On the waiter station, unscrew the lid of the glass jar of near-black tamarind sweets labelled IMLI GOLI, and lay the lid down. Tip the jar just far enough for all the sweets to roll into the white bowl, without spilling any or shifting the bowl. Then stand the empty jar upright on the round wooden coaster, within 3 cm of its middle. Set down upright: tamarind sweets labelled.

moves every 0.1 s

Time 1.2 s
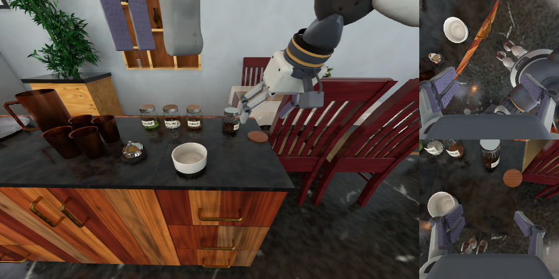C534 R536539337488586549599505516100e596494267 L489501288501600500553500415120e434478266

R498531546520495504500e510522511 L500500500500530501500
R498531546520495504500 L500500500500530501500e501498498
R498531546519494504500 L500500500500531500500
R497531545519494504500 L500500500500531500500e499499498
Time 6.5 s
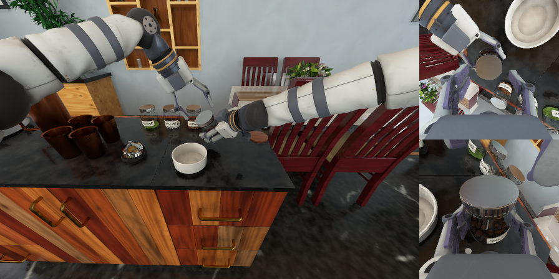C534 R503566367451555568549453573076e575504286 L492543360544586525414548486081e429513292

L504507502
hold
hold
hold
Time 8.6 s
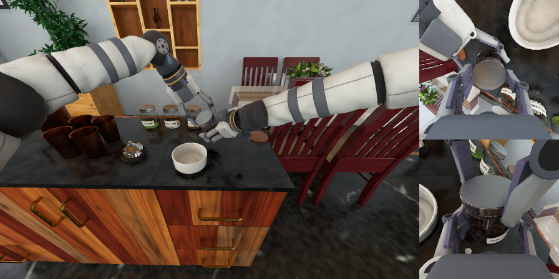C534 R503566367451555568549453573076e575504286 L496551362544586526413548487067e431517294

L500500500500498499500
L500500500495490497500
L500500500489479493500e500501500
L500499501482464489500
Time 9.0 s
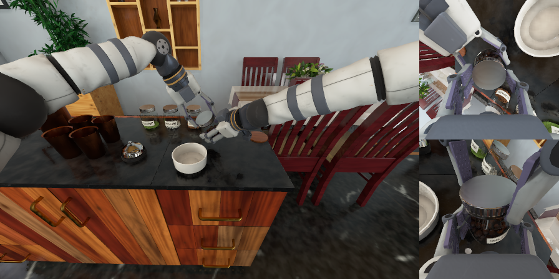C534 R503566367450556566547454575076e573502286 L496551362544586526420551467066e431517294

L500499501477454486500
L500501500474450484500
R500499500501502501500 L500500500475450485500e498498499
L500499500475452485500
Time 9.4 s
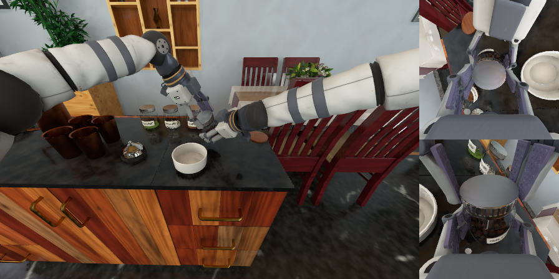C534 R503566367451554568549453573076e575504286 L496551362544586526477539411066e431515293

L500500500475453485500
L500499500476452485500
R500499499 L500500499475452485500
L500500499475451485500e500496499
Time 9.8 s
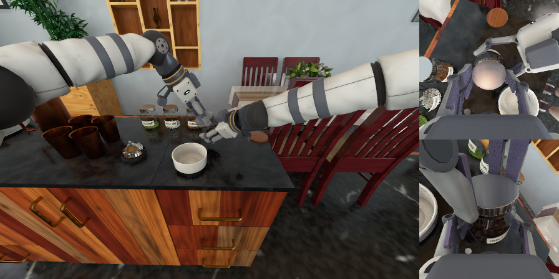C534 R503566367451554568549452573076e575504286 L496551362545586526548502412066e431512292

L500500500475452485500
L500500500475452485500
L500500500475452486500
L500500499475452485500
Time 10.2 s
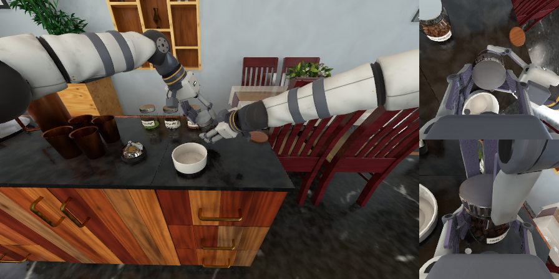C534 R503566367451554568549453573076e575504286 L496551362544586526588464470066e432510292

L500500499475452485500e500496498
L500500499475452485500
L500499500475453485500
L500500499475453485500
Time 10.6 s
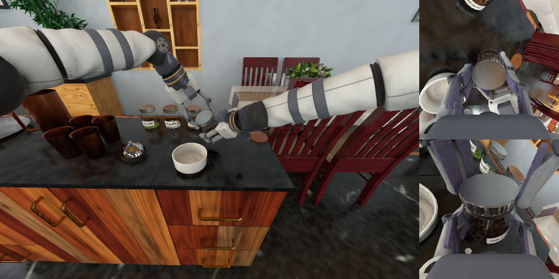C534 R503566367451554568549453573076e575505286 L496551362544586526577449538066e433508291

L500499499475452485500
L500499499476452485500e500494497
L500499499475452485500
L500499500475452485500
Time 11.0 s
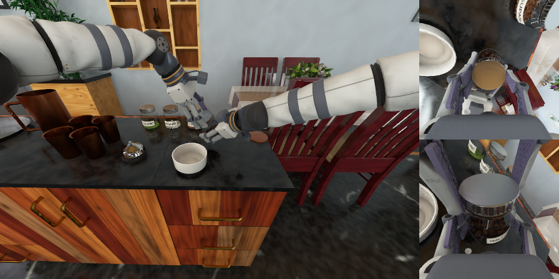C534 R503566367451554568549453573076e576505286 L495551362544586526509467594066e434505290

L500499500476453485500
L500498499479458487500
L500498499482465489500
L499499499489480494500
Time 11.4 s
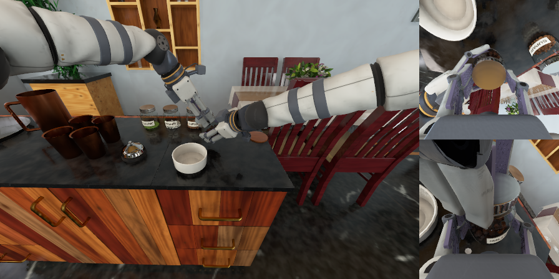C534 R503566367451554568550453573077e575505286 L495550362545585526452498588066e436501288

L500500500496493498500
L500500500500499500500
hold
hold
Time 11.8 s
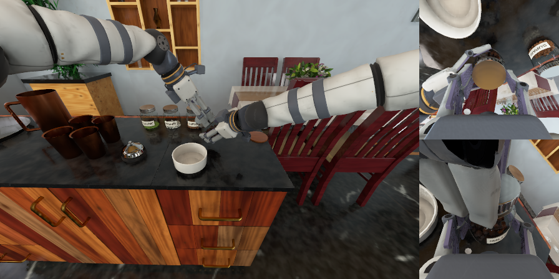C534 R503566367451554568550453573077e575505286 L495550362544586527450499587066e436501288

L498496499e496501500
L495491497
L490489495499502502500
L487490495499505504500
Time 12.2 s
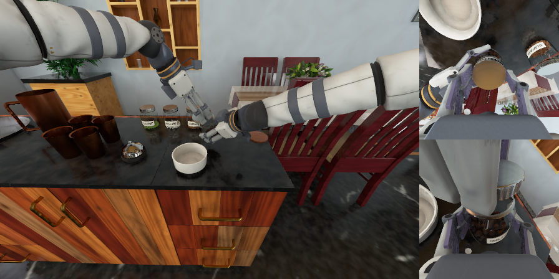C534 R503566367451554568550453573077e575504286 L492546360544586525452498588066e435500287

L483499496498509507500
L480507498498512510500
L479512499498514512500
L480514499498514513500
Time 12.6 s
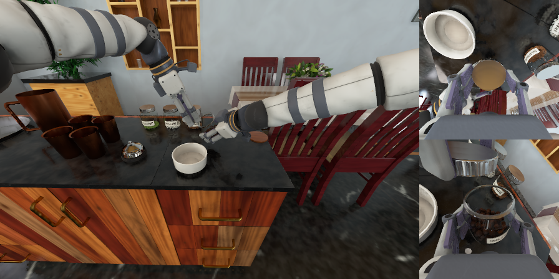C534 R503566367451554568550453573077e575504286 L484549360535592516469495595066e436502288

L479515499497514513500
L479514499497514513500
L479514499498514513500
L479514499498515513500
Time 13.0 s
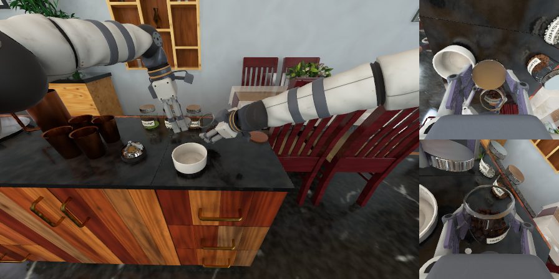C534 R503566367451554568550453573077e575504286 L475555359520598507490495599066e441506291

L479514499498515513500
L479515499498514512500
L479518499498512511500
L481523499498511510500
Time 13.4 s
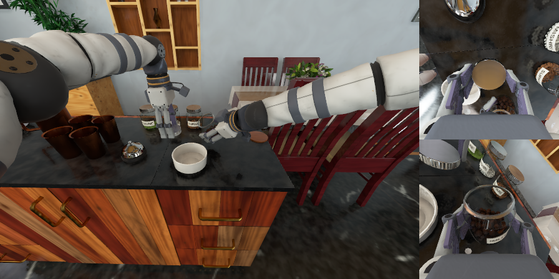C534 R503566367451554568550453573077e575504286 L467561359506600502509497600066e444510293

L485532499498507507500
L488539500e486511502
L492538500500501501500e485512503
L496529500
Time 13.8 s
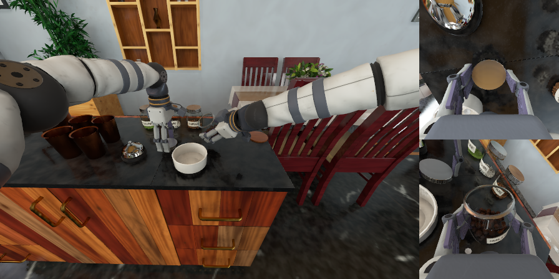C534 R503566367451554568550453573077e575504286 L462576359500600500515500599066e441514295

L499519500
L500509500501500500520
hold
hold
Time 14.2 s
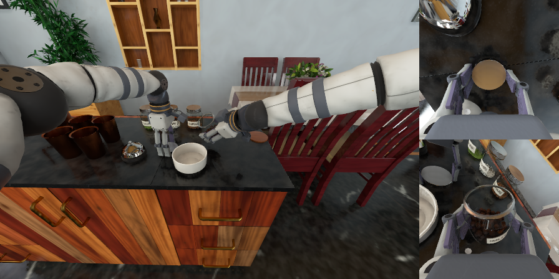C534 R503566367451554568550453573077e575504286 L462581359500600501516499599066e439516295

L500502500
hold
hold
hold
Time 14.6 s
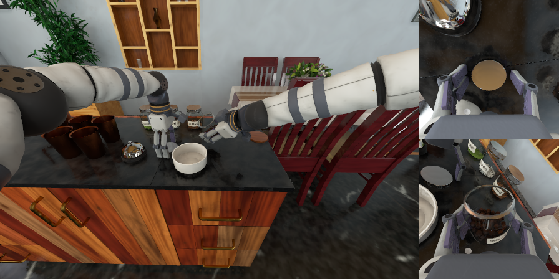C534 R503566367451554568550453573077e575504286 L462581359500600501516499599087e439516295

hold
R499497496503498498500 L500492500501500500500
R498493492507497495500 L500483500503500499500
R497489486510495493500 L500469500506500499500
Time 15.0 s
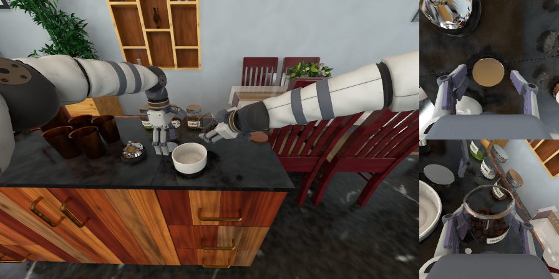C534 R503564365452552570545446571077e577505286 L462576359500600504516496599087e438513294

R496487482513493491500 L499460499509500499500
R495486481515492490500 L496456494510500499500
R495486481515492490500 L491459487510500499500e473467475
R494487483514493489500 L484464479509500498500e464469468
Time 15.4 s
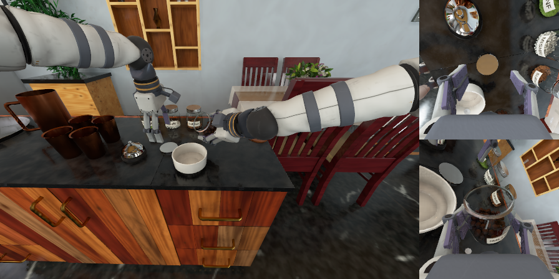C534 R501559357451544575528426561076e582505284 L459559355501598519516481597087e430500286

R494489486514493488500 L479468472509500498500e459473463
R495494491513492488500e500498499 L476471468509500499500e459477459
R496497497511492487500e500501501 L476472467509500499500e461484459
R496498501511493486500e499503502 L477472468508500499500e459496462
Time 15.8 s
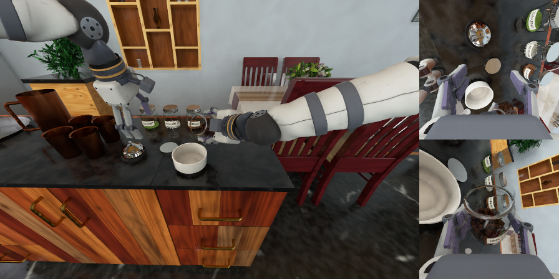C534 R499556354450539577506413549076e582503283 L450546342503594534515466593086e413489268

R495499501511493486500e497503503 L478475470507500499500e458510470
R495498501511493486500e498504503 L482480477505500499500e467514479
R496499502510493487500e498502502 L488487485503500500500e479512488
R498501502509494489500e497501502 L494495493e490507495
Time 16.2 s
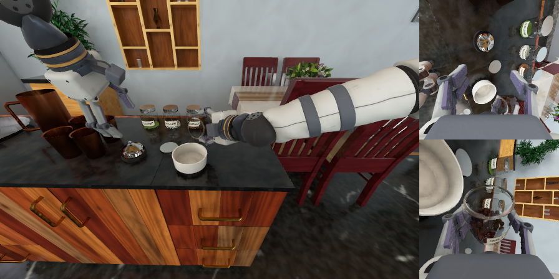C534 R497556355450537578484407534076e581504284 L443539333505591542515458590087e398494258

R498499501507495492500e499501501 L498498498e498502500
hold
R500499500501500499500 L500500500
hold
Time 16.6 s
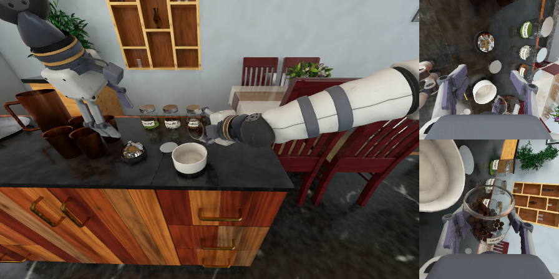C534 R496556355449536578478407529076e580505284 L443539333504591541515459590087e398494258

hold
hold
hold
hold
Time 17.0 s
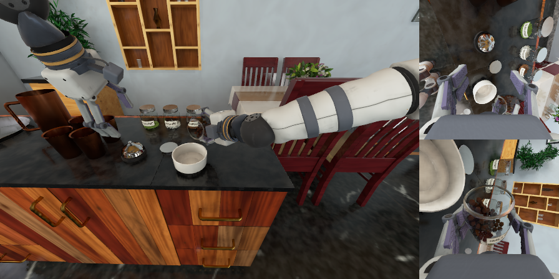C534 R496556355450536578478407529076e580505285 L443539333504591541515459590087e398494258

hold
hold
hold
hold
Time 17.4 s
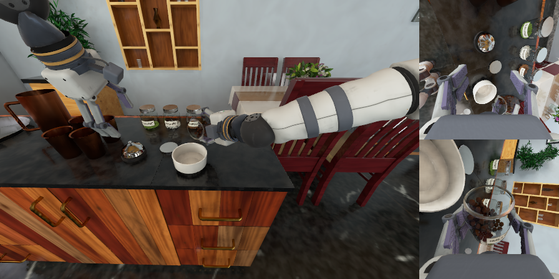C534 R496556355450536578478407529077e580505285 L443539333504591541515459590087e398494258

R499500500501498498500e501503501
R498500500503497495500e500504502
R497500499506495492500
R495501498509494490500e500506503
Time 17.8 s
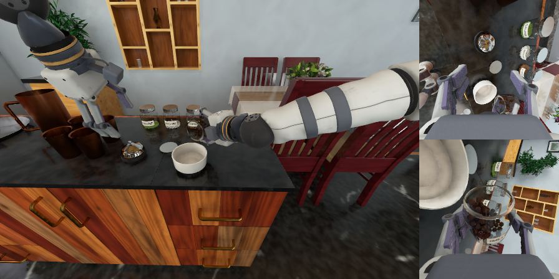C534 R495556354448536578468408522077e580505285 L443538333504591540515459590087e398494258

R493499498511493489500e500508504
R493500498511492488500e502512505
R493502497511492488500e505520507
R493499497512493489500e509525507
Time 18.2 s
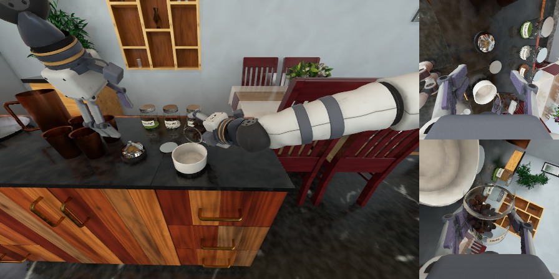C534 R493557354446533578453412505076e581510287 L443539333504591540515459590087e398494258

R493499496512493490500e508528507
R493498496511493490500e508528506
R493496496510493491500e508525504
R494497496510494491500e507524503
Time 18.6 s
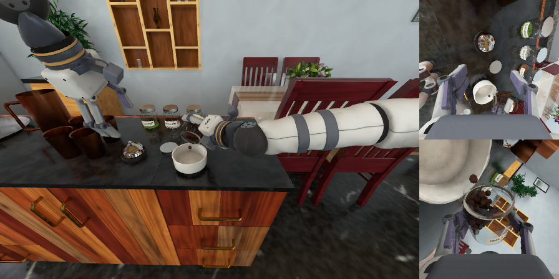C534 R489556352443529577439422484076e585521289 L443539333504591541515459590087e398494258

R494497495510494492500e506525503
R494497494510494492500e505526502
R495497494510494491500e504528502
R495494495511494491500e503527501
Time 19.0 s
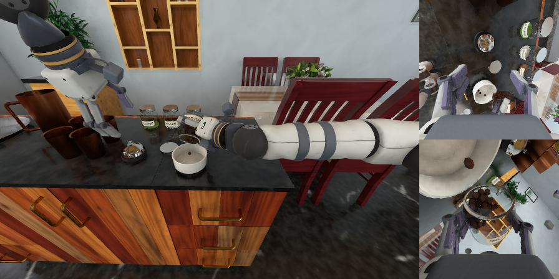C534 R487554350440526576431435468076e587531290 L443539333504591541515459590087e398494258

R495498494511495492500e501529501
R494497494511495492500e500529500
R494497493511495491500e499530499
R495497493511495491500e498532498
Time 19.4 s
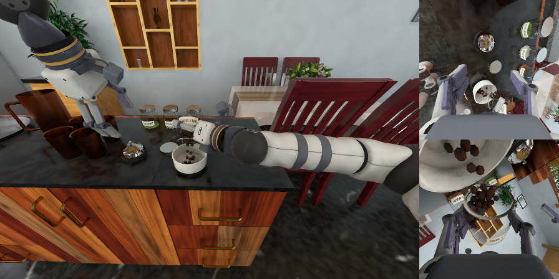C534 R485554347438522575427450454076e587543291 L443539333504591541515459590086e398494258

R495498494511495492500e498533497
R496498494511495492500e497532496
R496498493511495492500e496531495
R496498493512495492500e495530494
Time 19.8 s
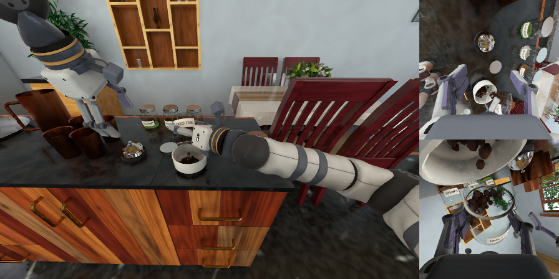C534 R483553345435519574425465443076e585556289 L443539333504591541515459590087e398494258

R497499494512495492500e494528493
R497499494511495492500e494526492
R497499494511496492500e493524492
R497500495512496492500e493521493
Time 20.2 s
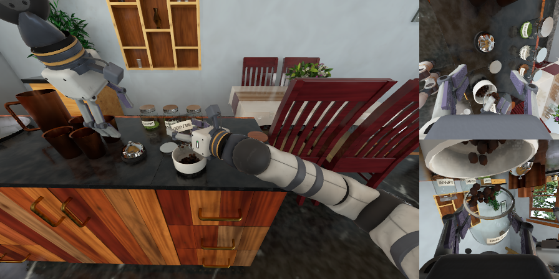C534 R482553342432514572427488433076e583567286 L443539333504591541515459590087e398494258

R497500495512496492500e495519493
R498499495510497493500e496515494
R499499496508498495500e497509496
R499500498505498497500e498506498
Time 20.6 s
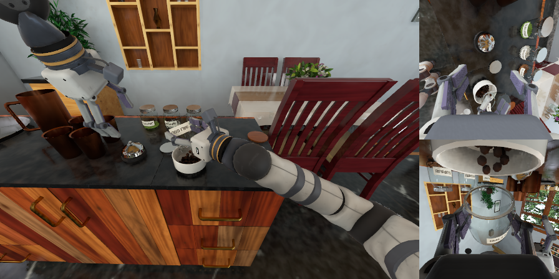C534 R481552340430511570429504429076e581573284 L443539333504591541515459590086e398494258

hold
hold
R499499499501500500500
hold
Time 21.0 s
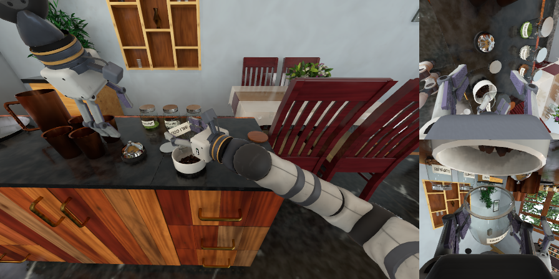C534 R481552340429510570430505429076e581574283 L443538333504591541515459590086e398494258

hold
hold
hold
R500500500491501509500
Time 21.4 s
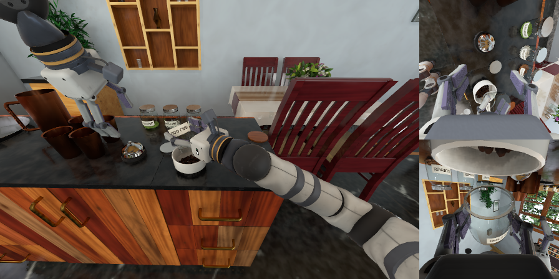C534 R481552340429510570430505429076e581574283 L443538333504591541515459590087e398494258

R500500500480503519500
R500500500471504528500e482524489
R500499500467506533500
R501499501464507537500
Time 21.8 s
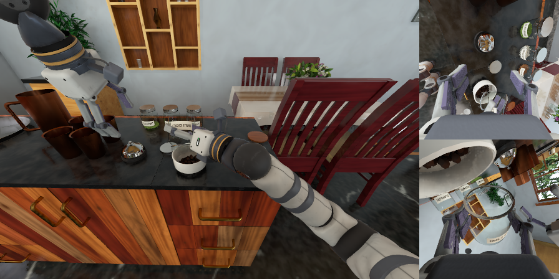C534 R481552340429511570437445445076e575582280 L443539333504591541515459590086e398494258

R501500501463506537500e481520489
R500500500463506537500e491509495
R499500500464506537500e498502499
R500500500464506537500e500500500
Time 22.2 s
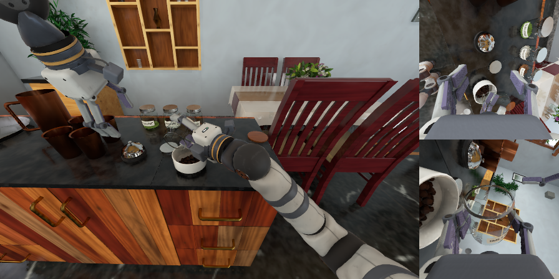C534 R481552340429511570472405486076e570588276 L443539333504591541515459590087e398494258

R500500500463506536500e501499501
R500499500463505536500e499500500
R500499500464505536500e500500500
R500500500468505533500e502499500
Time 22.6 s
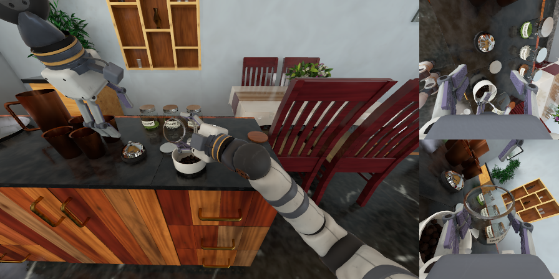C534 R481552340429511570531416544076e569588276 L443539333504591541515459590086e398494258

R502500500473505527500e504497502
R510500505482505517500e510494502
R520502511490506509500e518491503
R532501519492508507500e528486503
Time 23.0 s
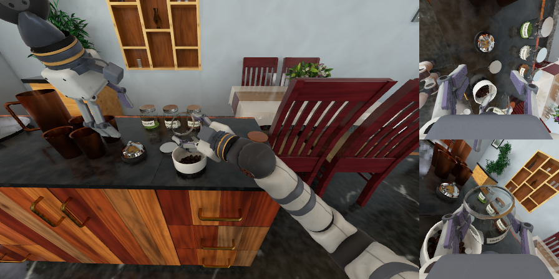C534 R487553343433512573553438558076e574586277 L443539333504591541515459590086e398494258

R541503524489510507500e534481503
R546504526488512508500e536476502
R548506527488513508500e536475500
R548507527488513508500e532475498
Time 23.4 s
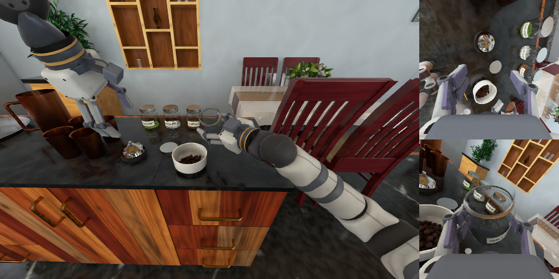C534 R506555355445518581569455557076e588577277 L443539333504591541515459590086e398494258

R547507527488513508500e528476497
R547508527488512508500e525475497
R547511527488512508500e521479496
R547512526488513508500e518481496
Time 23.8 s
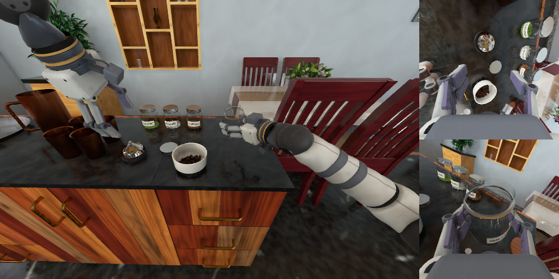C534 R524559365455525586582472551076e599567276 L443539333504591541515459590087e398494258

R547513525489513507500e514483497
R547515525489513507500e510487498
R545515525489512508500e508486500
R543515523489511508500
